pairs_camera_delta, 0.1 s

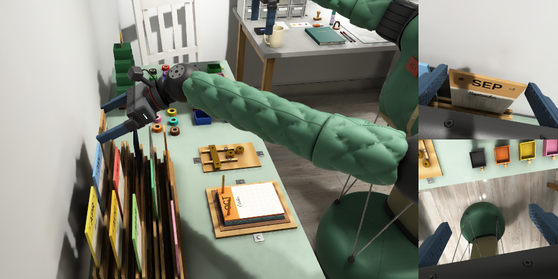R 155 -347 1035, -1 78 62, -24 -61 76, 110. L -243 -41 811, -90 41 14, -16 -62 77, 110. Camera 684, 1 -78 -62

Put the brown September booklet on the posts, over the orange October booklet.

R: position x=+0 y=+0 z=+0 rotation rx=+0.0 ry=-0.1 rz=+0.1 | L: position x=-3 y=+6 z=+6
